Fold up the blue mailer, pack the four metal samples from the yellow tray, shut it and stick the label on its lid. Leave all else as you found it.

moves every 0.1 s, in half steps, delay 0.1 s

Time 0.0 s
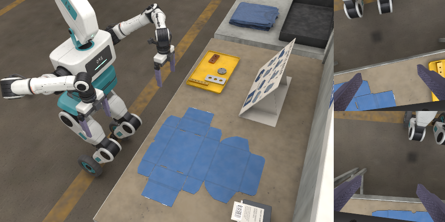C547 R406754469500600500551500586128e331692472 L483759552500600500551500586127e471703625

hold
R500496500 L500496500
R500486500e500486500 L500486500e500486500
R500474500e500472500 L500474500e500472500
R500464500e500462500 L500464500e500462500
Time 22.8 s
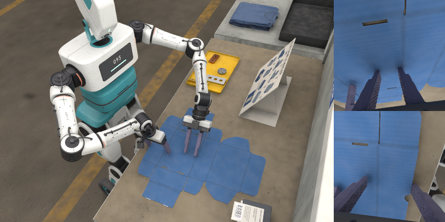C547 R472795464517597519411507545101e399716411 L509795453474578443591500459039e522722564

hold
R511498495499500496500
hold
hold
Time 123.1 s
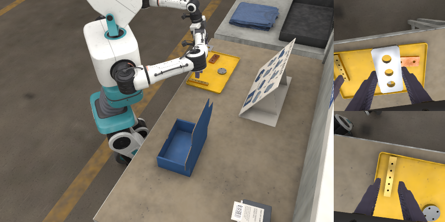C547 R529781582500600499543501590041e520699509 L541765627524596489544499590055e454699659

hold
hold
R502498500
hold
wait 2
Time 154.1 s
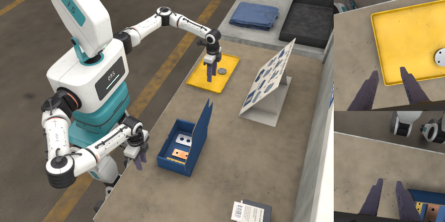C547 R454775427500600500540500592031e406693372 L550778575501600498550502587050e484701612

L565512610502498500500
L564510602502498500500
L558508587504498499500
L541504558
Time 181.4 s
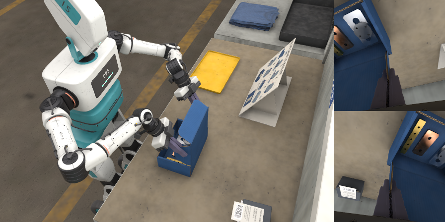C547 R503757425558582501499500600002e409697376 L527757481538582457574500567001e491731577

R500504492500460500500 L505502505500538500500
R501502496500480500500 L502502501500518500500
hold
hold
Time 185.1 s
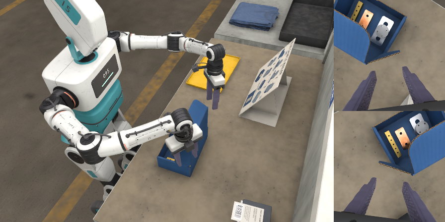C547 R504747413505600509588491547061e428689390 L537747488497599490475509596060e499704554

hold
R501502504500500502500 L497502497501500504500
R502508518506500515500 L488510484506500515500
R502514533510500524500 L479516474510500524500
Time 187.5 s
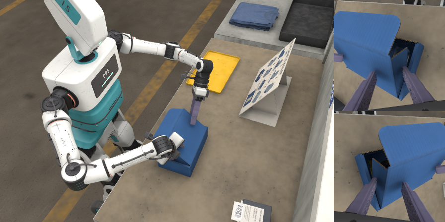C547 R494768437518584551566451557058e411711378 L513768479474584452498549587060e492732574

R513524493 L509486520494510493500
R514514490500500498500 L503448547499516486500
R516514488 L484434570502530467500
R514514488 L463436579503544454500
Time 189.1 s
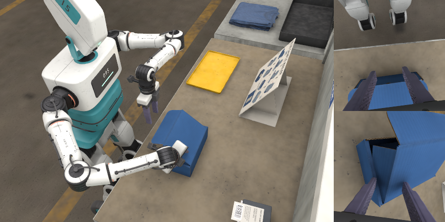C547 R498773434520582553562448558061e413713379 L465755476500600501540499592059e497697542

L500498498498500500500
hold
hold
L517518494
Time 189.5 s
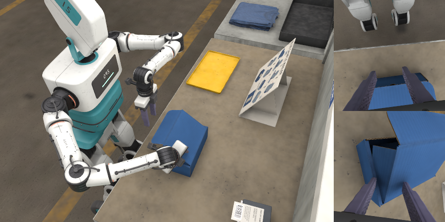C547 R498773434520582553562448558061e413713379 L465755475500600500540500592059e497696542

L530536489498502500500
L528548489
L519550491
L517540492
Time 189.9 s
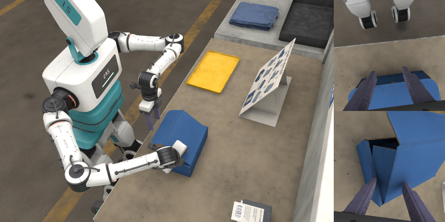C547 R498773434520582553562448558061e413713379 L470764473500600500541500591059e498702543

L519524491
L517520492
L515522492
L517522492
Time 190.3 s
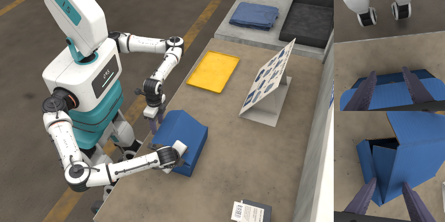C547 R498773434520582553562448558061e413713379 L473769472500600500541500591059e497705543

L517522492
L519520491
L520518491
L522516491
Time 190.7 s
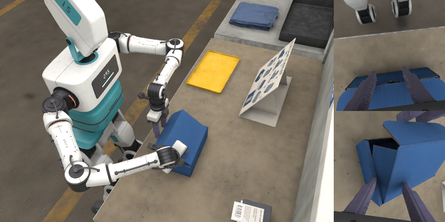C547 R499773434520582553562447558061e412713379 L477774470500600500541500591059e497707542

R499504502499500502500 L524514490
L524510488
L524508488
R497508503489498507500 L515504492
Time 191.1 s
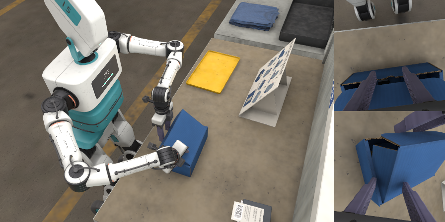C547 R499773434520582553562447558061e413713379 L482777467500600500541500591059e497709541

R497510505480498511500 L505500497
R498516507474498512500
R496520507471498515500 L502498500500500500500
R496522507469500516500e548472530
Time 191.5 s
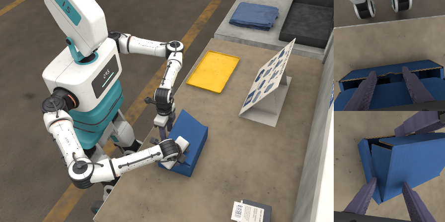C547 R499773434515591539565461565061e419709382 L482777467500600500541500591059e497709541

R496524507471500515500e544476530 L502496500
R497520505478498511500e537484526 L493480504
R499516502488498509500 L483462508
R500508500493500504500 L487444507
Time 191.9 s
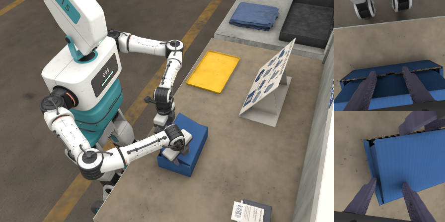C547 R499775435508596526567476570061e426705386 L481774468500600500540501591059e497707542

L495434503
R498506500 L509444496
L524462490e498474492
R498506500499500502500 L536488485e498486490
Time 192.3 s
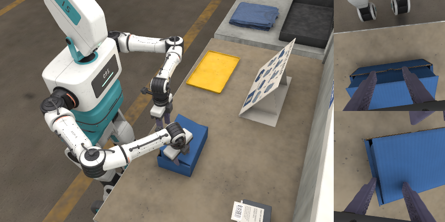C547 R499775435508597524568477570061e426704387 L483761467500600499541501591059e497700541

R497500497 L541512482e497502488
R488472484 L534530486e498514492
R478440468 L520536491e499518496
R472426459 L509538494e499516496
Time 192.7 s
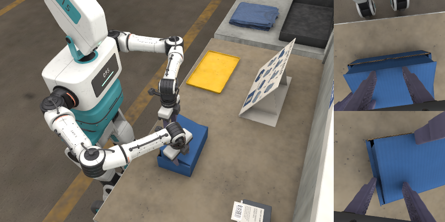C547 R497771433507597524568478570061e423701384 L489765464499600500541500591059e497702539

R467438458 L505542497
R479464474 L504542499
R492490492 L504538499
L502530500
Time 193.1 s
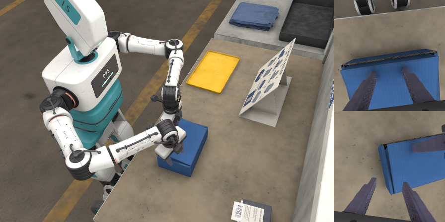C547 R492760426507597524568478570061e418698381 L490773464499600500541500591059e496706539

L500526500
L500520500
L500516498
L501512498
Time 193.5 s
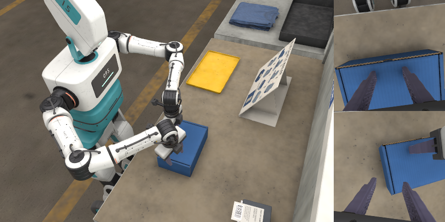C547 R492760426507597524568478570061e418698381 L490778464500600500541500591059e496708539

L500504500
L500492500
L500476500
L496454501
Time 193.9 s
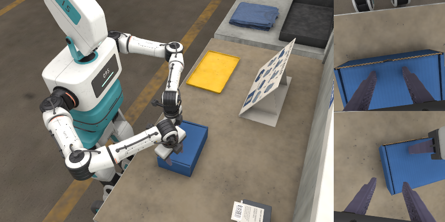C547 R492760426507597524568478570061e418698381 L490776464500600500541500591059e496708539

L495446503
L496464501
L498488500
hold
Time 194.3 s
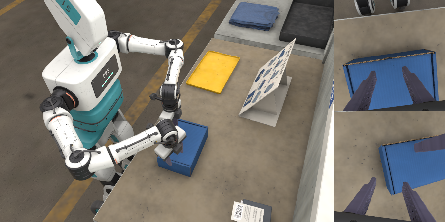C547 R492760426507597524568478570061e418698381 L489768464500600500541501591059e497704539

hold
R514498482491478506474
R532498463482454511500
R544496452474440512500
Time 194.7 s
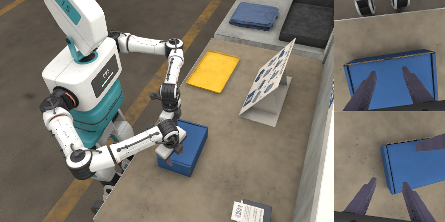C547 R494760423501598520560483579061e425697386 L489768464500600500541500591059e497704539

R547496446467430510500
R548494443465426506500
R550494441464426503500e544480555
R551494438464424496500e524478533
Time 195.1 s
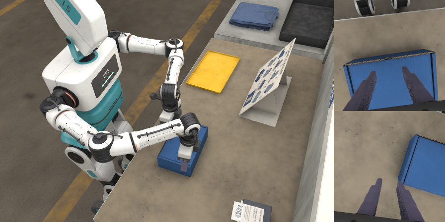C547 R504759412490599494512507599035e438693400 L489768464500600500541500591059e497704539

R551492438465424490500
R551494440466424486500
R551494440467426483500
R551494440470426478500
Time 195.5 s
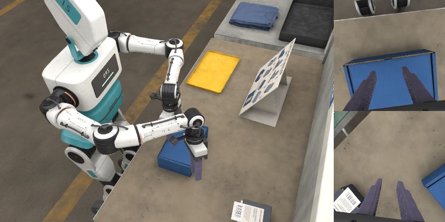C547 R515758398509594468459533585035e436691398 L489768464500600500541500591059e497704539

R551494440475426475500e438496439
R550496441481426472500
R550496443484426469500
R549496445488426468500
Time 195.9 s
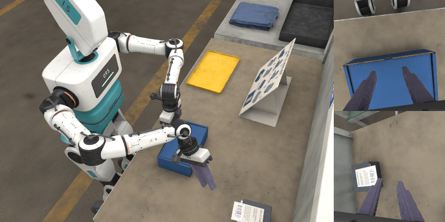C547 R528757384550581469429559538035e422693384 L489768464500600500541501591059e497704539

R545496448493428469500e436532456
R538494454497442472500e452526472
R530494462501458477500e474528486
R524496472500466484500
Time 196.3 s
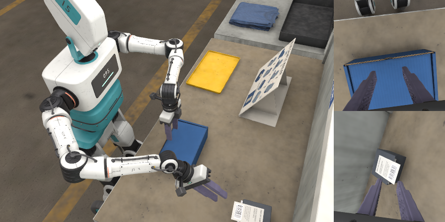C547 R536756374573568495432573504035e412699378 L489768464500600500541501591059e497704539

R514496482499480488500
R504500493
hold
R500500500500500500500
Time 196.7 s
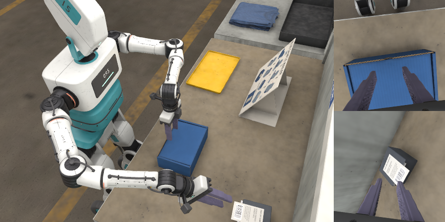C547 R538755372577564501436577498035e412703377 L489768464500600500541500591059e497704539

hold
hold
hold
Re498516500
Re500532500
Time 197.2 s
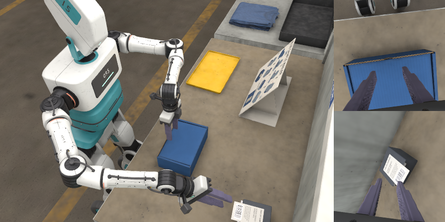C547 R538755372577564501436577498035e412704377 L489768464500600500541500591059e497704539

Re496536501
R500500500e499538502
Re499538504
Re504540507
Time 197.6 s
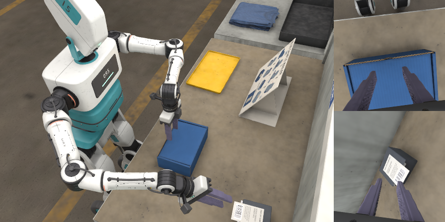C547 R538755372577564501436577498035e411712378 L489768464500600500541500591059e497704539

Re504540509
Re507540511
Re505536511
Re506540515
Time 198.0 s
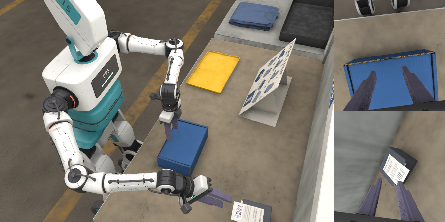C547 R538755372577564501436577498035e412721380 L489768464500600500541500591059e497704539

Re509540519
Re511538520
Re513536521
Re514536523
